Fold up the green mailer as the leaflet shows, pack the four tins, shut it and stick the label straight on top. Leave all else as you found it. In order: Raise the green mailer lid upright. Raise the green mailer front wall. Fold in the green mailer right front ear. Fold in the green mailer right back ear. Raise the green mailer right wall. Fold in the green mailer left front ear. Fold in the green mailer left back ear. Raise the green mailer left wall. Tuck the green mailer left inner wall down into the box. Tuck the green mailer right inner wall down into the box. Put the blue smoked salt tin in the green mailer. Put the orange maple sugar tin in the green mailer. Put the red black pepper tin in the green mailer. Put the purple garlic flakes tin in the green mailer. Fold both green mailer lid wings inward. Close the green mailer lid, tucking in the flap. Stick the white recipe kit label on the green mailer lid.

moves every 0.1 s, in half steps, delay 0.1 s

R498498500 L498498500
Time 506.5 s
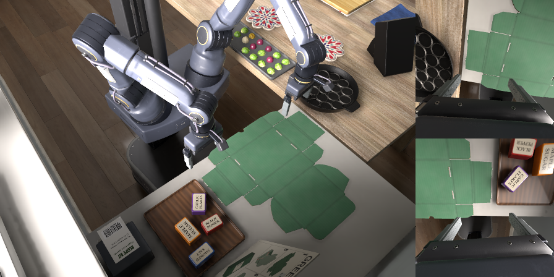C555 R495734395500600500427500431110e431639421 L576736448500600500427500431110e544643511

R498492502 L498492502
R498480502e500482500 L498480502e500482500
R500464502e502464500 L498464502e502464498
R500454500e502454498 L500454500e502454498
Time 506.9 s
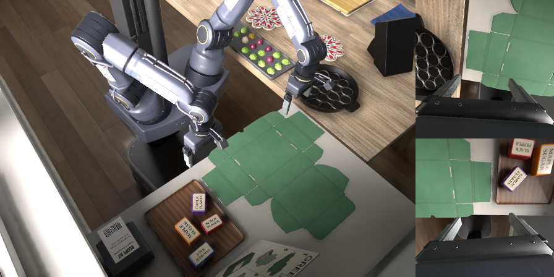C555 R495729395500600500427500431110e430635422 L576732448500600500427500431110e544639512

R498458500e502456498 L500458500e502458498
R498468500e503464497 L498468500e502466498
L498484502
hold
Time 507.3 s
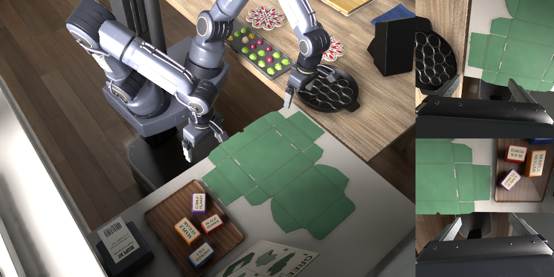C555 R495723395500600500427500431110e431629421 L576725448500600500427500431110e544633511

hold
hold
hold
B499500499
B490500490
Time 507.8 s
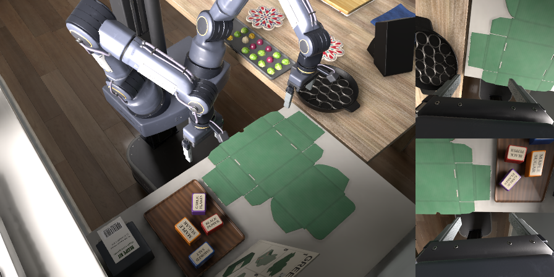C555 R495723395500600500427500431110e431628421 L576725448500600500427500431110e544632511

B476499476
B465499466
B465499466
B476499477
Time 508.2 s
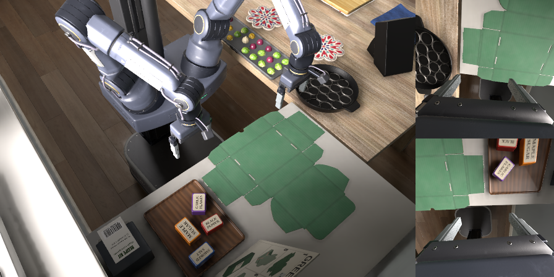C555 R480723400500600500422500437110e415628433 L564725448500600500422500437110e536632513

hold
hold
hold
hold
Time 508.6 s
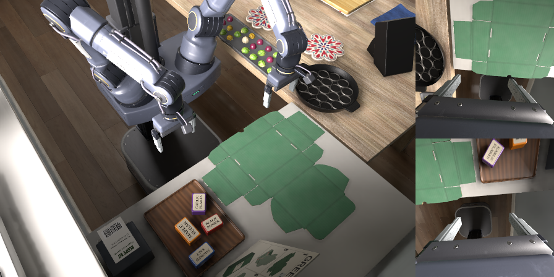C555 R475723402500600500421500439110e413628435 L560726447500600500421500439110e535633513

hold
hold
hold
hold
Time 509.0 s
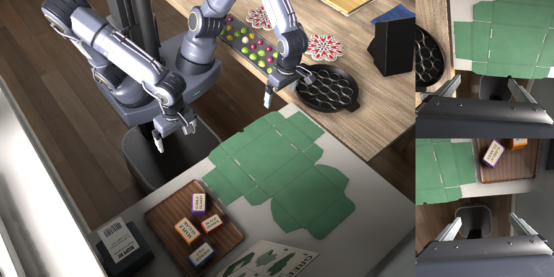C555 R474723402500600500421500439110e413628435 L560725447500600500421500439110e535632513

hold
Le521508510
Le534516517
Le539520520
Le536520517
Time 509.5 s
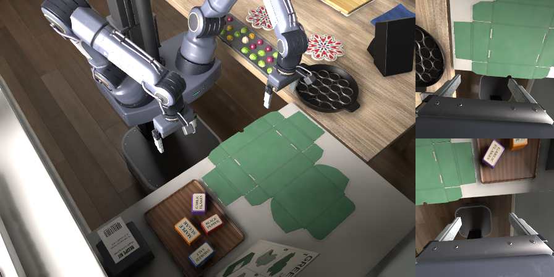C555 R474723402500600500421500439110e413628435 L560725447500600500421500439110e538634515

Le536520517
Le538524516
Le538526514
Le540528514
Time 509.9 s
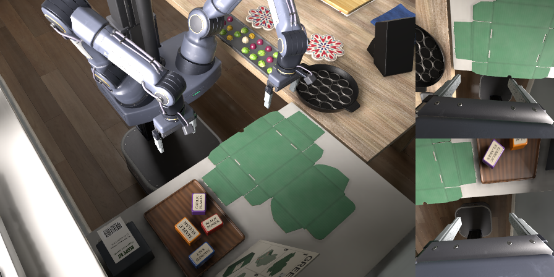C555 R474723402500600500421500439110e413628435 L560725447500600500421500439110e548640520

Le542532514
Le544536513
Le544542513
Le543544511
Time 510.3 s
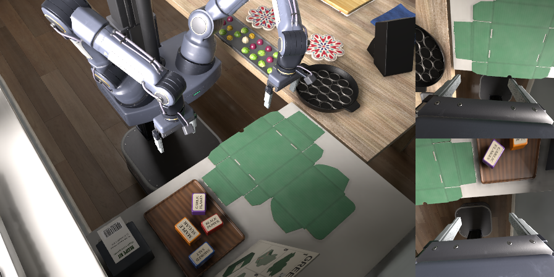C555 R475723402500600500421500439110e413628435 L560725447500600500421500439110e556647523

Le545550509
Le546554506
Le546560504
Le545566501
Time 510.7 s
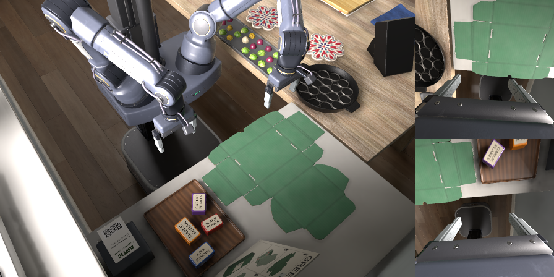C555 R475723402500600500421500439110e413628435 L560725447500600500421500439110e566658525

Le542572497
Le541576491
Le529560492
hold
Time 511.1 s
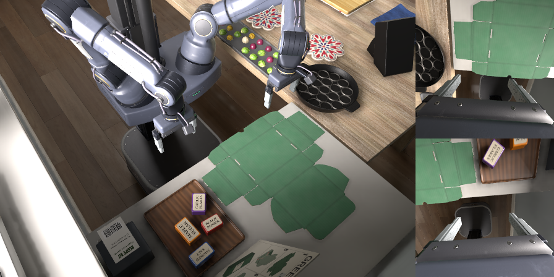C555 R475723402500600500421500439110e413628435 L560725447500600500421500439110e574672524

hold
hold
hold
hold
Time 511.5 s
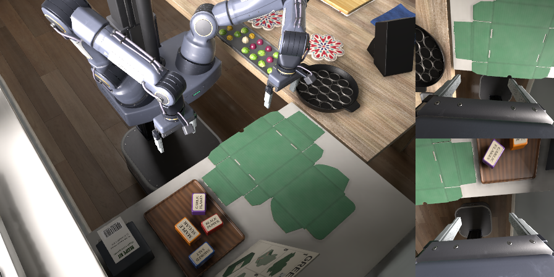C555 R475723402500600500421500439110e413628435 L560725447500600500421500439110e574673524

Re493506487
Re485510479
Re482512475
Re484514475
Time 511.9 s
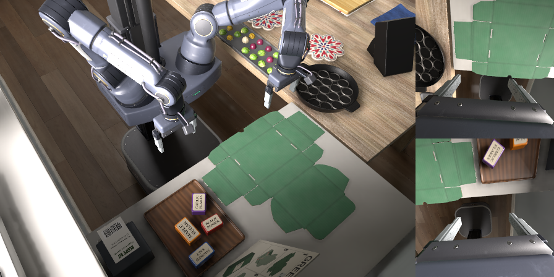C555 R475723402500600500421500439110e410630432 L560725447500600500421500439110e574673524

Re484514475
Re484516473
Re484518471
Re484520471
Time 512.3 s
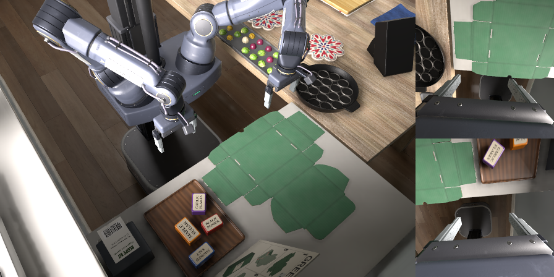C555 R475723402500600500421500439110e407633426 L560725447500600500421500439110e574673524

Re483522469
Re483524467
Re482526465
Re481532461
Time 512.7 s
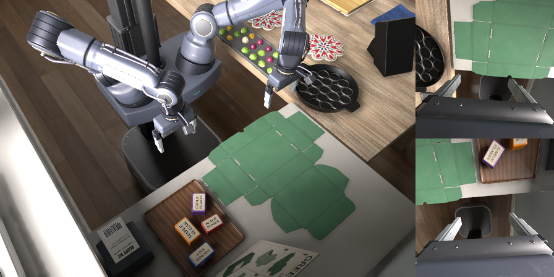C555 R475723402500600500421500439110e403638420 L560725447500600500421500439110e574673524

Re481536457
Re482542455
Re484548452
Re487542460
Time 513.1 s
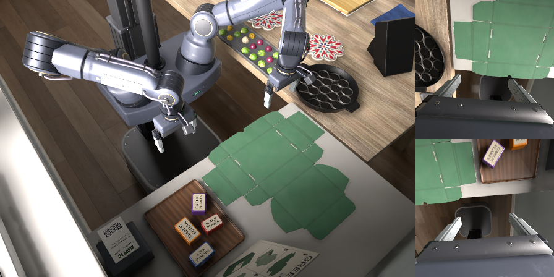C555 R475723402500600500421500439110e400644413 L560725447500600500421500439110e574673524

hold
hold
hold
R530512479498500498460 L528512488498500498460
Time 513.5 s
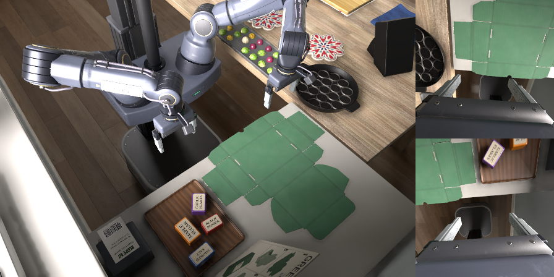C555 R475723402500600500421500439110e398649408 L560725447500600500421500439110e574673524

R564526454495500495460e555540451 L556524474495500495460e510526490
R580534444493498495460e566550447 L571530466493500495460e512532487
R578532444493498495460e568548455 L569528469492500493460e509530486
R578530444492500493460e568544463 L569526469492500493460e507528484
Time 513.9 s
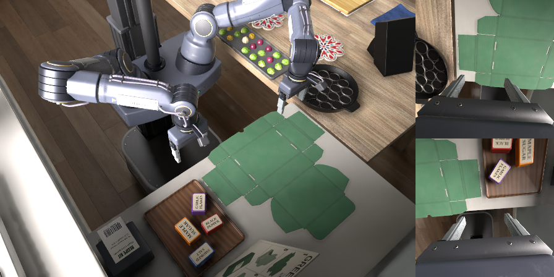C555 R487728393502600497421500439082e407655401 L572730442502600497421500439084e576677522

R578530442492500493460e569544469 L567528467492500493460e506526482
R578530442492500493460e570544475 L569528469492498493460e506528480
R578530444492500493460e570542481 L567528469492498493460
R578530444491500494468e572544484 L567528469492500493467
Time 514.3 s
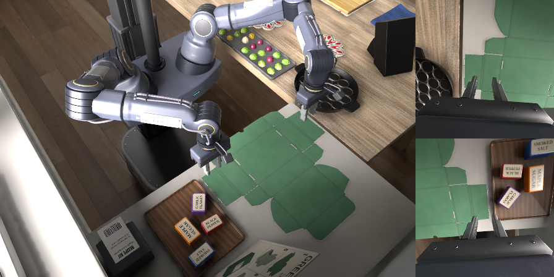C555 R506736379507599492421500439017e425667393 L588737434507599491421500438019e577684518

R578532444491498494500e573548488 L565530468492500493500
R569538448493498495500 L553538472493500495500
R560546454495500495500 L540548477495500497500
R540558467 L525554482
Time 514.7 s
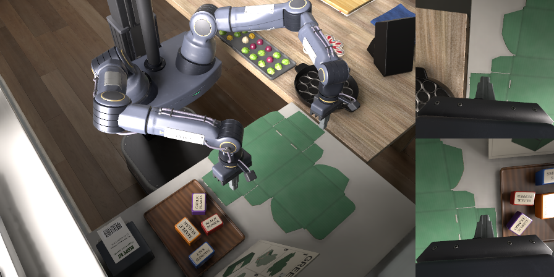C555 R521744369509599487421500438000e439677392 L600746428510599487421500438000e578690513

R522566477 L514554487
R508546488498500498500 L505534495
L498510500
hold
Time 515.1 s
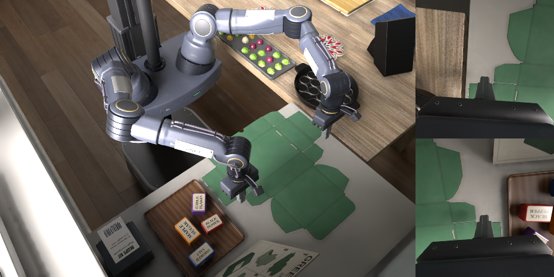C555 R525754366510599486421500438000e443682391 L602754427510599487421500439000e578694511

hold
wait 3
R496496501 L496496501
hold
hold
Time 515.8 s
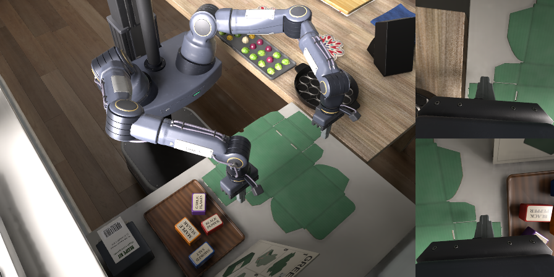C555 R524754365510598486421500439000e443682391 L602754427510599487421500438000e578694511

hold
R498520502 L498518500500500498500e502518500
R498540502e505528493 L498538500
R497542503 L498540502
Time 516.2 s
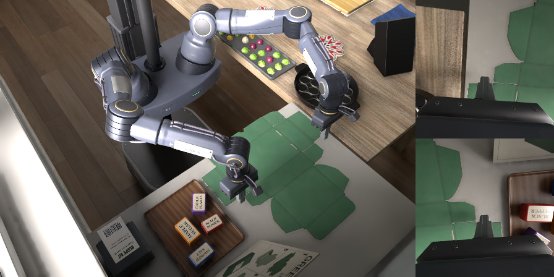C555 R524756366510599486421500439000e443682391 L602756427511598486421500438000e578695511

R493526506 L495526507
R481512525 L481512525
R465504544 L468502542
R455502557 L460500552e507494552
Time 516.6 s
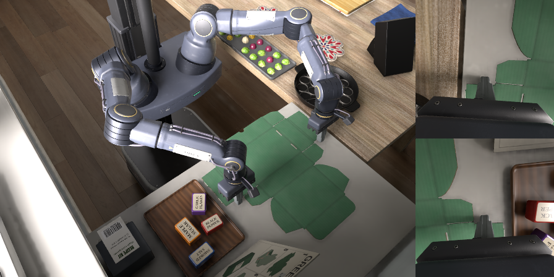C555 R521761370511598486421500439000e439683390 L599761431511598486421500438000e580697516

R455502557e460482496 L460500552500502500500
R456502554502502500500 L459500550
R458502552 L461500547
R471502535 L474500532
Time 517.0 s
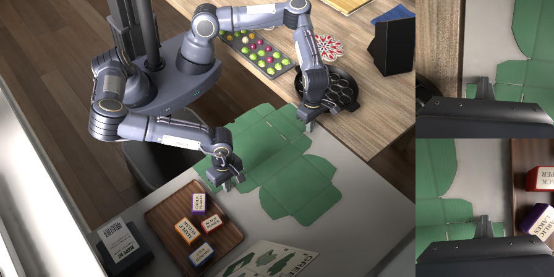C555 R512761381511598486421500439000e431678389 L591761441512598486421500439000e580694527

R489498515 L490498512
R500482500 L502480498
R505464493 L504462491
R505466493 L503466493
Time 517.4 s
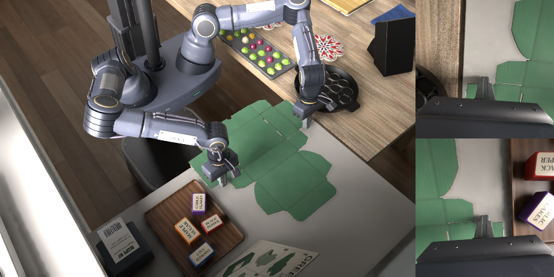C555 R511758382511598486421500439000e430675390 L590758442511598486421500439000e580692528

hold
hold
hold
R504458491503500497500e494496501 L467492499498484502540e501502494
